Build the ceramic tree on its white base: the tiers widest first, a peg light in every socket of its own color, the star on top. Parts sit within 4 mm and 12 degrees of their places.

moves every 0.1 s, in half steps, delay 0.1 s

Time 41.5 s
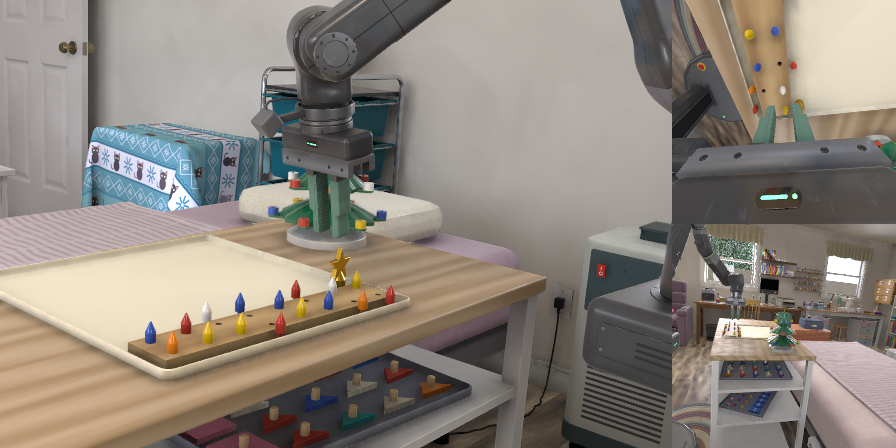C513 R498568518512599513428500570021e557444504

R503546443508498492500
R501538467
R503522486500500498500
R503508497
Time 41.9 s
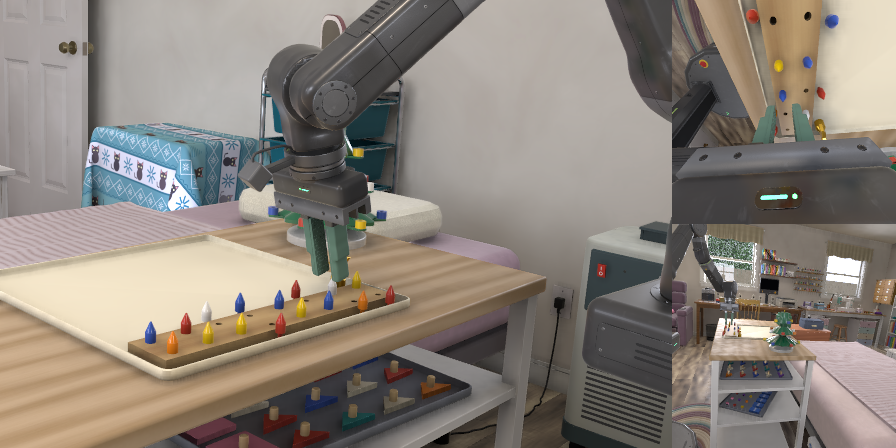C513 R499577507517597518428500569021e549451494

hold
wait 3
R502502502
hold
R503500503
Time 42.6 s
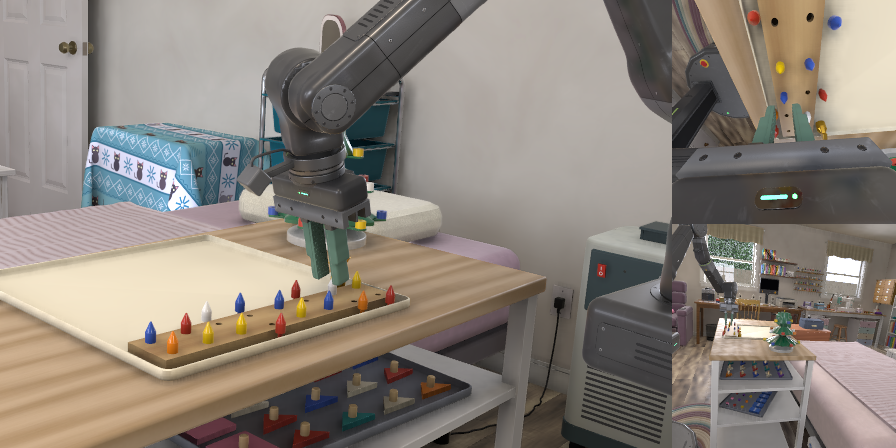C513 R499578507518597518428500569021e549451494

hold
hold
hold
R500514498
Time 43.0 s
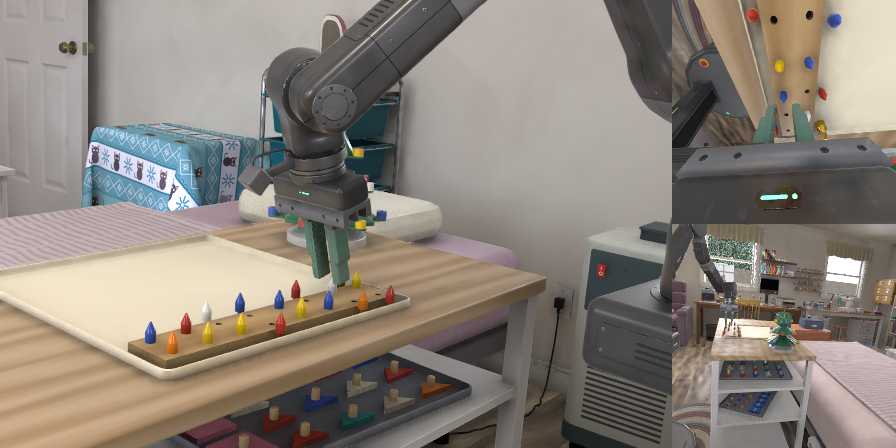C513 R499578508518597518428500569021e549451494

R500526498
R500528500
R502526500
R502520500
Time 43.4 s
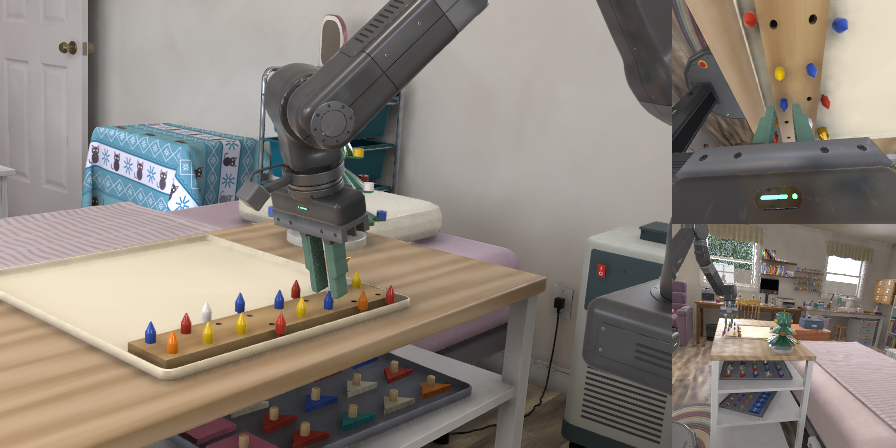C513 R499582507518597518428500569021e546454493

R502514500500500502487
R502508500
R502504500500500500500
hold
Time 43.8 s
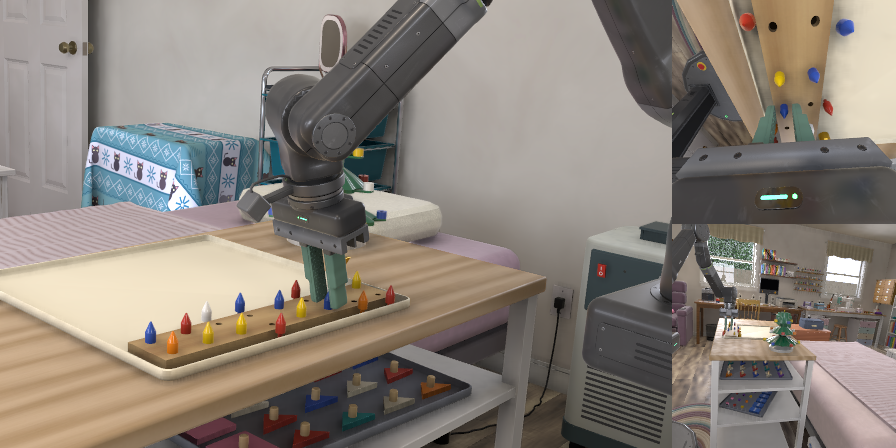C513 R499585507517597518428500570017e545455493

R502502500
hold
R502502500500500500497
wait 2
R502482502
R501462506
R493446529500506500500
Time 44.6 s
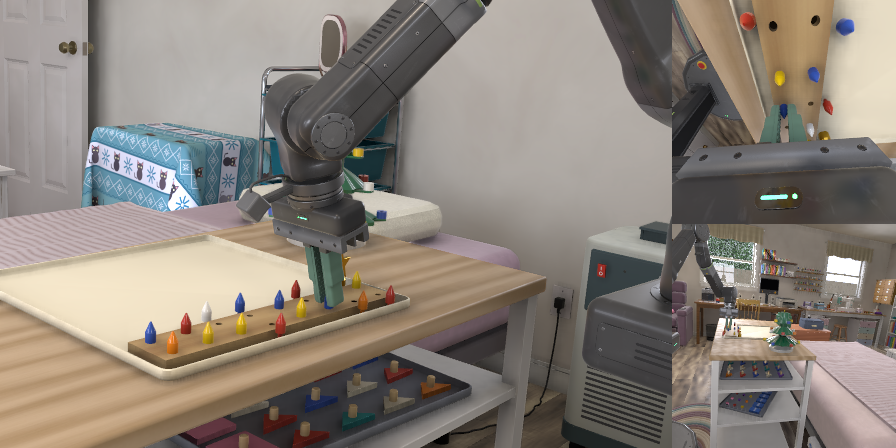C513 R499583507517597518428500569009e545454493

R486442554500512500500
R478452577500516500500
R473468590500518500500
R471482598500520500500
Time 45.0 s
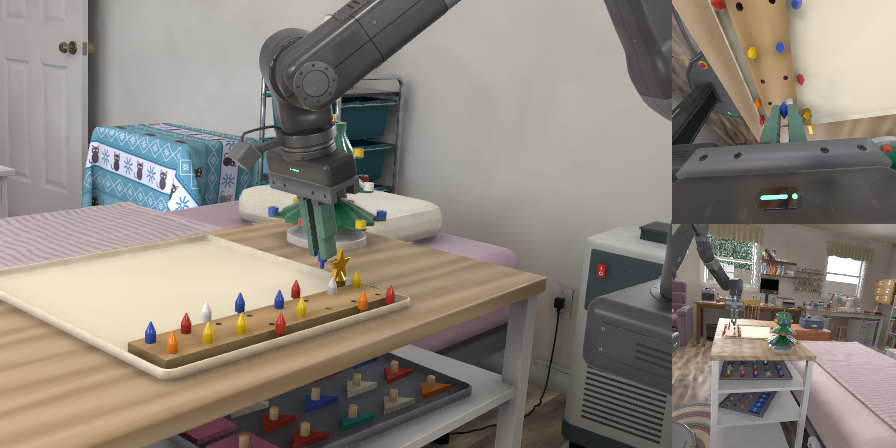C513 R495572518519597516434500575009e549450501

R471488600502520500500
R473492601502520500500
R473494599500520500500
R471494598500520500500
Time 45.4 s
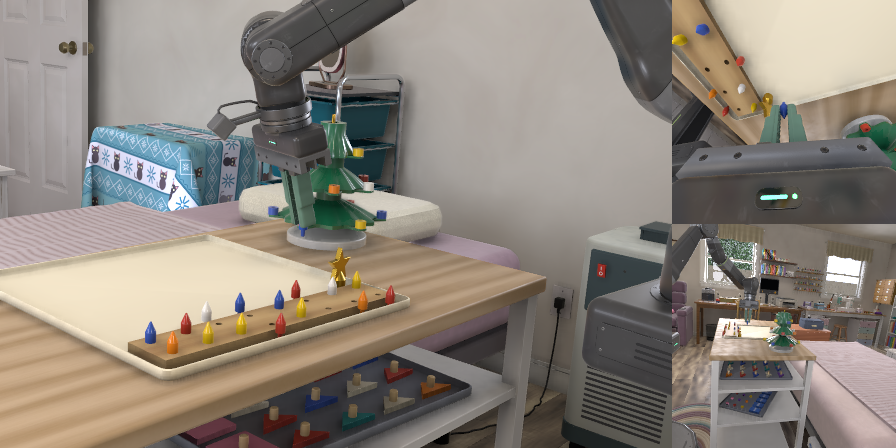C513 R488568540521597513446500584009e545453513

R471494598502520500500
R473496599502520500500
R473496599502520500500
R471496598500520502500
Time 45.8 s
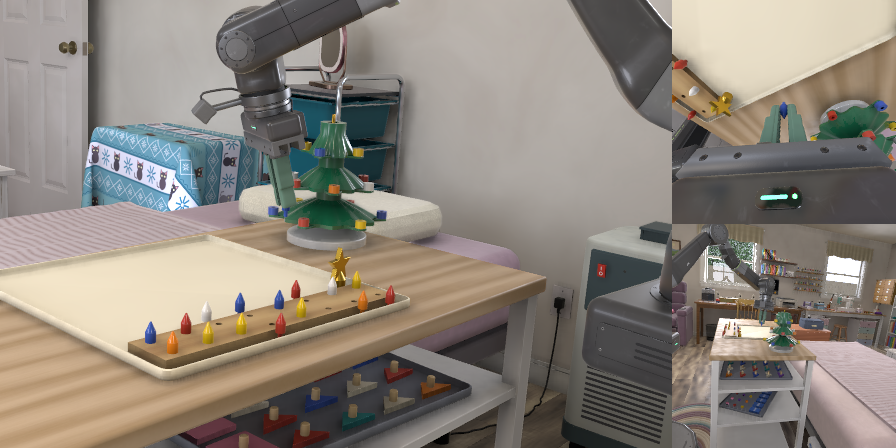C513 R482567562523597510460500592009e539460525

R471496598500520502500
R475496599502520500500
R479500600502522500500
R488506598500520500500
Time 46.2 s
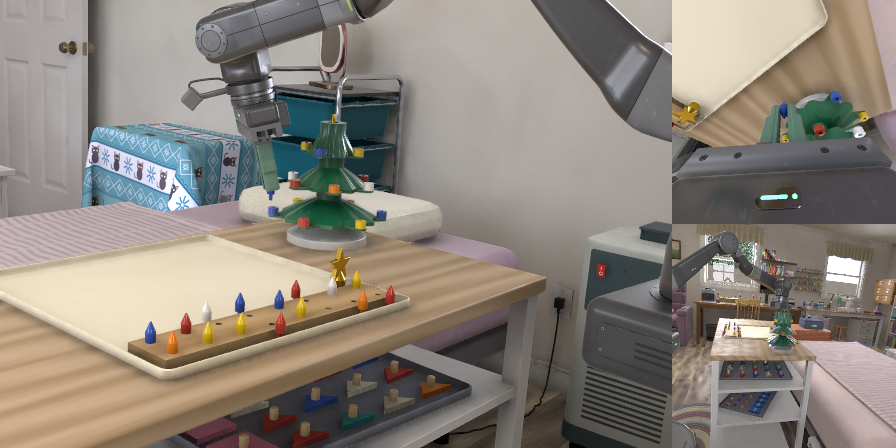C513 R475566584524597506475500597009e534471538

R498512592500518500500
R512516564502512500500
R523518536502506500500
R517510514
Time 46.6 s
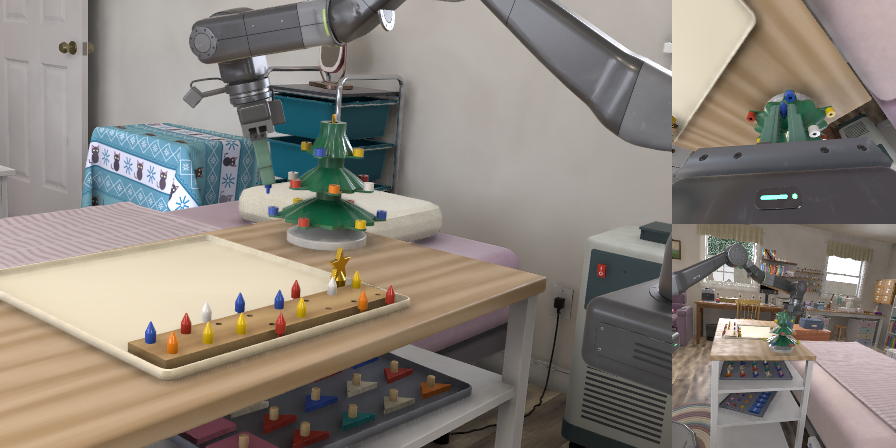C513 R474568604525597503488500599009e531483550

hold
hold
hold
hold
hold
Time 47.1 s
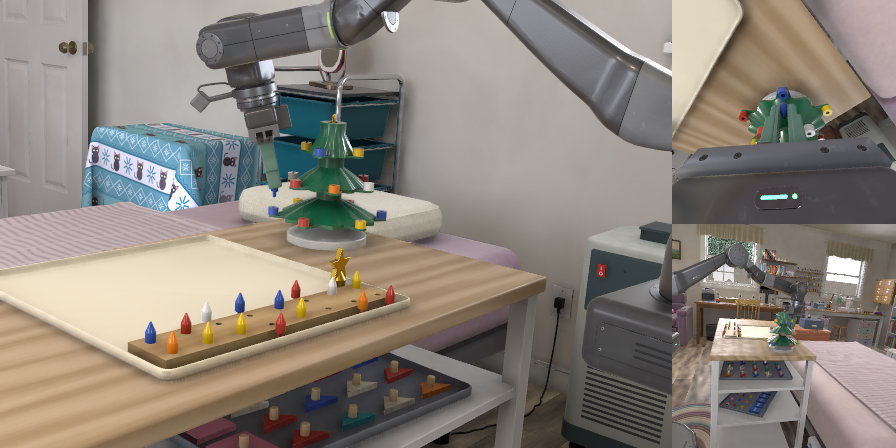C513 R476569605525597503489500599009e531483551

R502500498
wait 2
R502514498
R502526498
R502524498
R502512498
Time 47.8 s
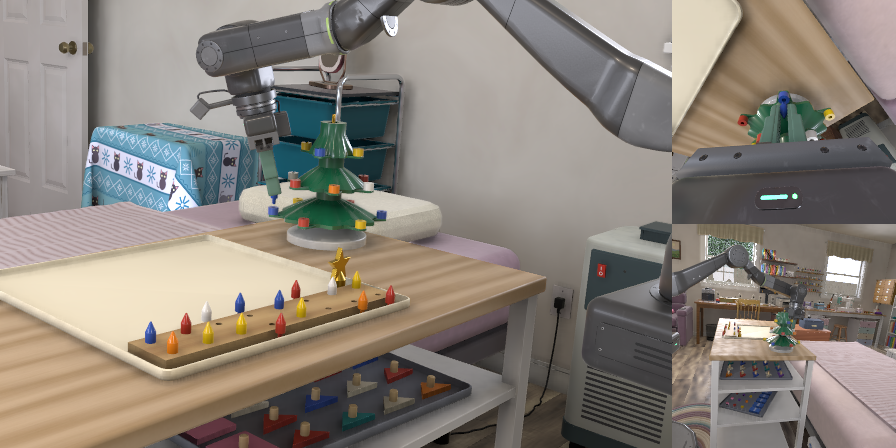C513 R476573605525597503489500599009e531484551

R502506498
R502504500
R502504500
R504506501
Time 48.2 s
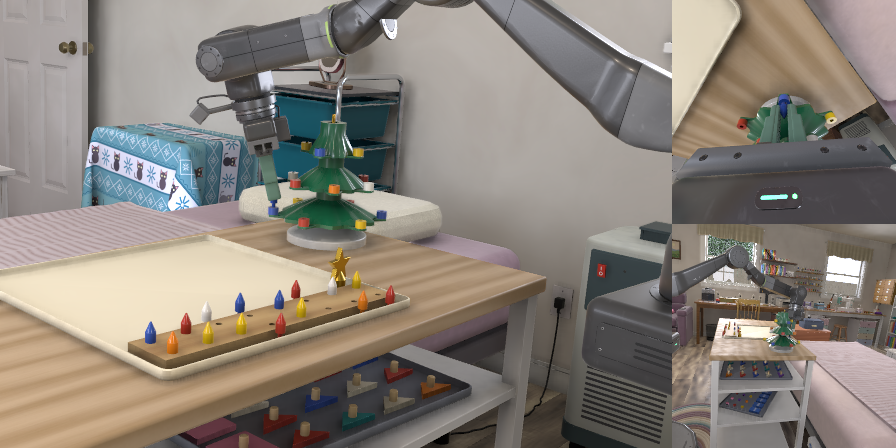C513 R476574605525597503489500599009e530485552

R504506499
R502506498
R502506500
R502506500
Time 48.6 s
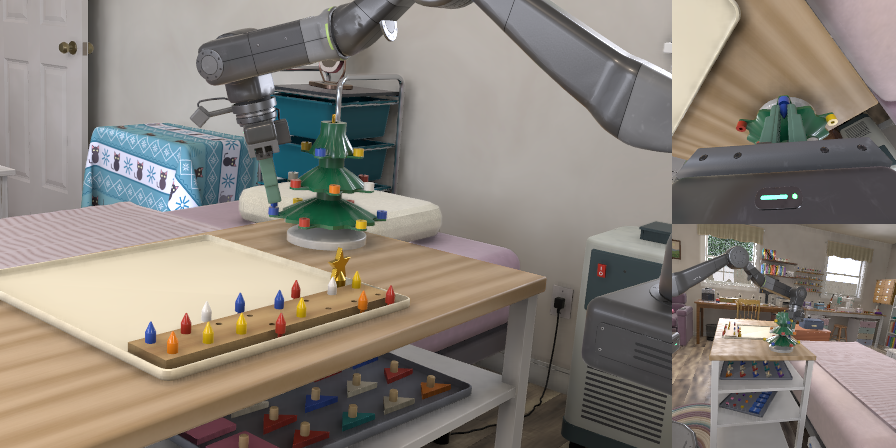C513 R476575605525597503489500599009e530485552

hold
hold
R502500498500502502513
hold
R502500500500500500500
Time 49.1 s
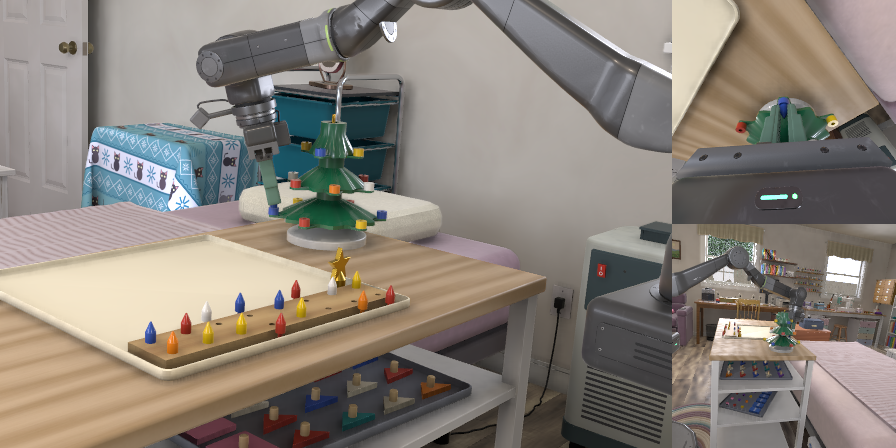C513 R476576605524597503490500599009e530485552

hold
hold
hold
R502498498
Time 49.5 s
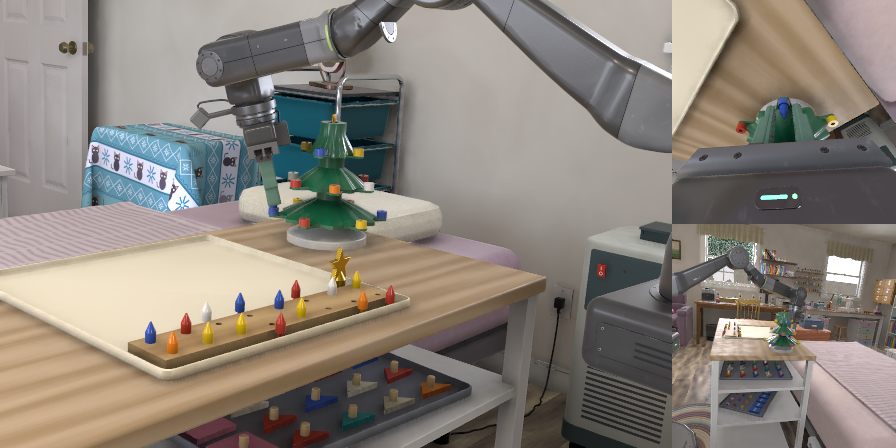C513 R476576605525597503490500599022e530485552

R498482500
R492462498
R482444490500496500500
R479438477500490500500
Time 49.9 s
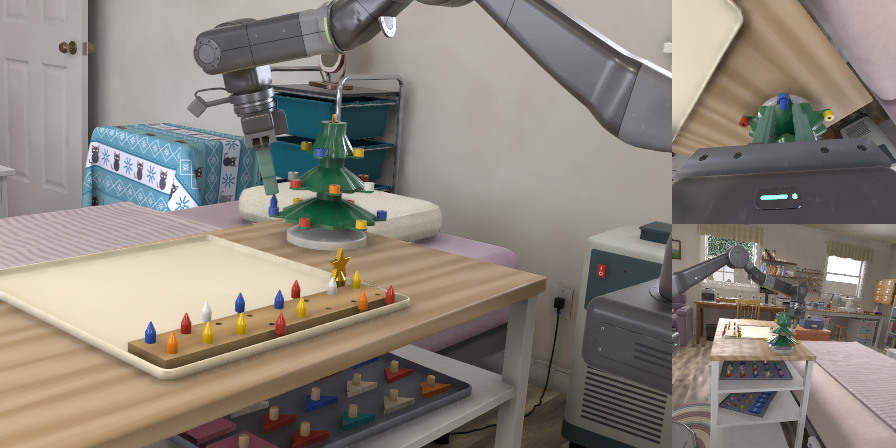C513 R474570605525597503489500599022e530484551

R492464445500480500500
R510496412500470500500
R520510394500464500500
R524510393500464500500
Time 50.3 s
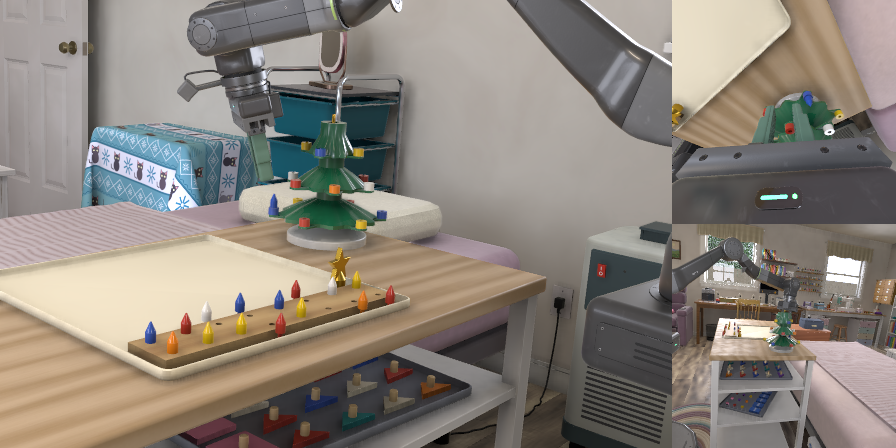C513 R473564590524597507472500596022e532476543

R526512395500464500500
R524512397500464500500
R524510397498464500500
R526512395498466500500
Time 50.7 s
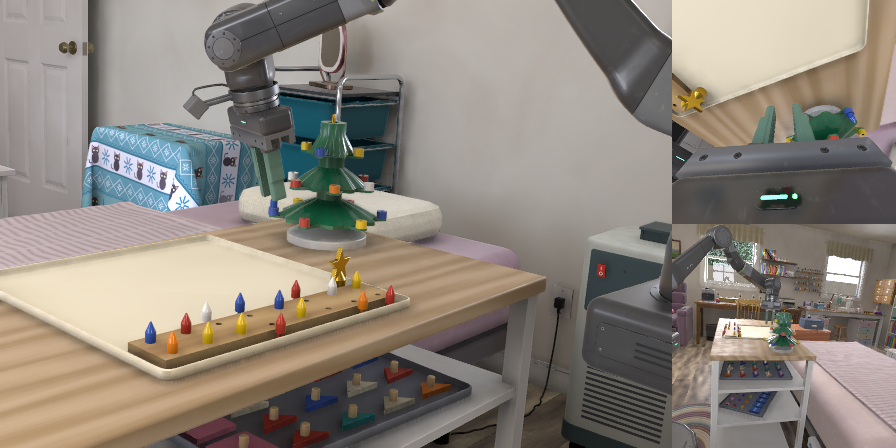C513 R478567567521597514446499584022e537463528

R526512395500466500500
R526512395500464500500
R524514395498464500500
R524516397498466500500
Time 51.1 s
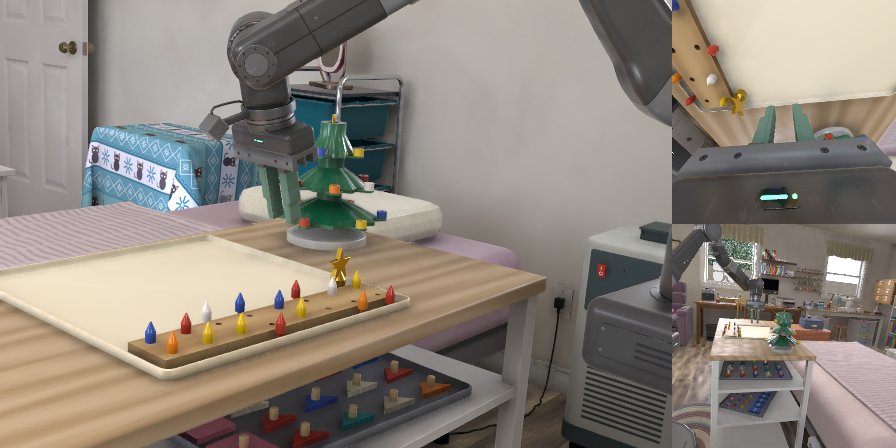C513 R483569543517597519425500566022e542456514

R523522399500468500500
R523528407500470502500
R518532432498478502500
R511530461498486500500
